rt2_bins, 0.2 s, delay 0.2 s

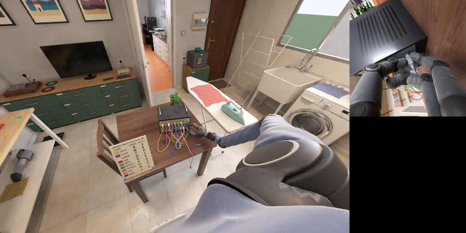R 730 -587 819, 89 43 -15, -33 38 -87, 0, tips 0 -11 167, 15 14 177, -15 -25 119. Base. Camera 123 -55 1737, 61 -39 -69, -54 -84 0

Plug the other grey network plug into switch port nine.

0 128 128 127 127 127 121 255 128 128 128 128 128 128 128 128 128 128 128 128
